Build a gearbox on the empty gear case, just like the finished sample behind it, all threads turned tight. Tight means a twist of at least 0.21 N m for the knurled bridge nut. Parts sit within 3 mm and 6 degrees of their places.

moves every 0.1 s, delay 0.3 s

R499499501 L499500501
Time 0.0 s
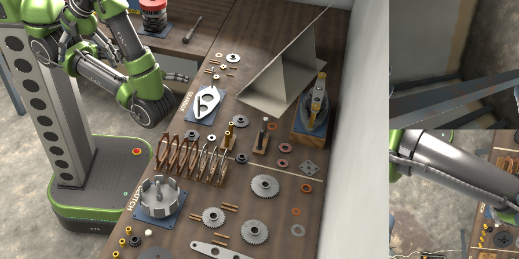C546 R424662474500600500599500488126t500425646i512574647m488574647e466687453 L477808610583554490446584507126t500575645i512426647m488426647e355753625

hold
R499497501
R499495501e500496500 Le501496500
R499492501e500493500 L500500500e501493500
R499489501e500490500 Le502490500
R499487501e500488500 Le502488500
R499485501e500485500 Le502486500
R499482501e500483500 Le503484500
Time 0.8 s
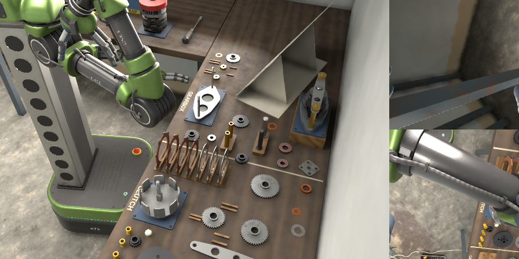C546 R424661474500600500599500488126t500425646i512574647m488574647e466685453 L477808610583554490446584507126t500575645i512426647m488426647e355752625

R499480501e500481500 Le504482500
R498478501e500479500 L499501501e504480499
R498476501e500477500 Le505479499
R499475501e500475500 Le506478499
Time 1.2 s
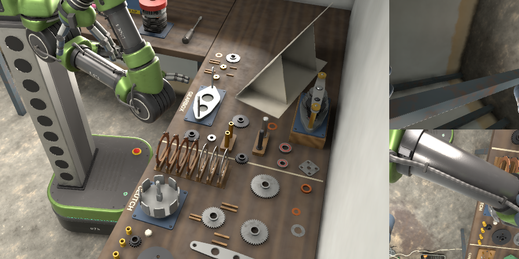C546 R424655474500600500599500488126t500425646i512574647m488574647e466679453 L477808610583554490446584507126t500575645i512426647m488426647e356746625

R499473501e500474500 Le507478499
R499472501e500473500 L499500500e507478500
R499471501e501472500 Le507478500
R499471501e501472500 Le508478499
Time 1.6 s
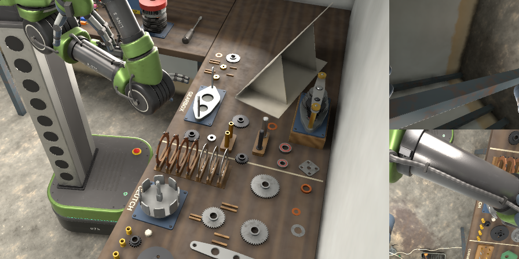C546 R424647474500600500599500488126t500425646i512574647m488574647e466670453 L477808610584554490446584507126t500575645i512426647m488426647e358739625

R499471501e501471500 Le509478499
R499471501e501471500 Le509478499
R499471501e500471500 Le509478499
R498471501e500472500 Le510478499
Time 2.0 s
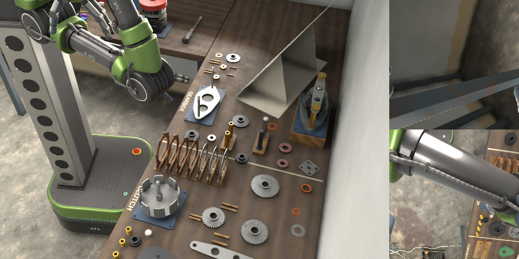C546 R424638474500600500599500488126t500425646i512574647m488574647e466661453 L477808610584554490446584507126t500575645i512426647m488426647e360731625

R498472501e500473500 Le511478498
R499474501e500475501 Le511478498
R499476501e500476501 Le512479498
R499477501e500478501 Le512479498
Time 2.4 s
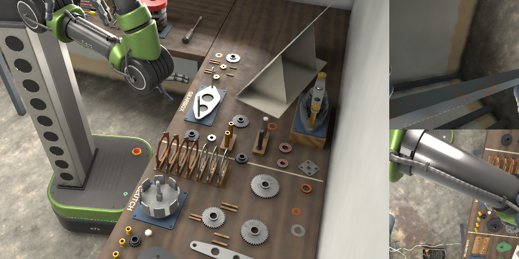C546 R424629473500600500599500488126t500425646i512574647m488574647e466653453 L477808610584554490446584507126t500575645i512426647m488426647e363726624

R499479501e500479501 L499499501e512480499
R499480501e500481501 Le511483499
R498483501e500484501 Le509486499
R498485501e500486500 L499499500e507489499
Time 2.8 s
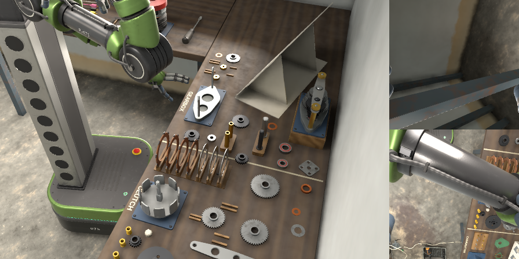C546 R424620473500600500599500488126t500425646i512574647m488574647e466643453 L477808610584554490446584507126t500575645i512426647m488426647e368717624

R498488501e500489500 Le506491499
R499491501
R499493501
Re501497501 Le502497499
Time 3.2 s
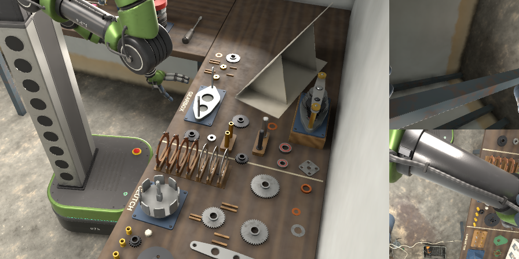C546 R423614473500600500599500488126t500425646i512574647m488574647e465638453 L477808610584554490446584507126t500575645i512426647m488426647e371712623

hold
hold
hold
hold
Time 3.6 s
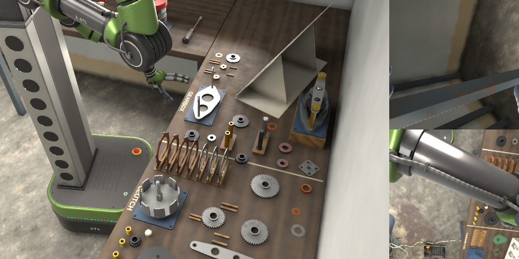C546 R424612473500600500599500488126t500425646i512574647m488574647e465637453 L477808610583554490446584507126t500575645i512426647m488426647e371711623

R500499501502500502500t500504500i500496500m500496500 L499496499502502502500t500496500i500504500m500504500
R501500501505501505500t500512500i500488500m500488500 L498493498505504504500t500488500i500512500m500512500
R504500501509502509500 L498491496507505505500t500488500i500512500m500512500
R506501500513503513500t500511499i500490499m500490499 L498489496508505505500t500489500i500511500m500511500
R509502500519504517500t500511499i500490499m500490499 L498487495509507507500t500489500i500511500m500511500
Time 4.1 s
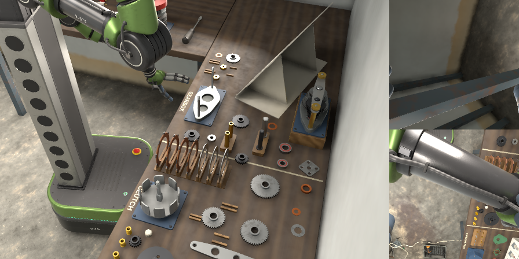C546 R424612473498600501599502488126t500428646i512571647m488571647e465638453 L477808610583555490445583508126t500573646i512429647m488429647e371711624

R512504500523506521500t500511500i500489500m500489500 L498483493511509509500t500489500i500511500m500511500
R514506501526508523500t500512500i500488500m500488500 L498480492513512511500t500489500i500511500m500511500
R516507501528510523500t500513500i500487500m500487500 L498479492514513512500t500489500i500511500m500511500
R518509502528512521500t500512500i500488500m500488500 L498478492515514512500t500497500i500503500m500503500
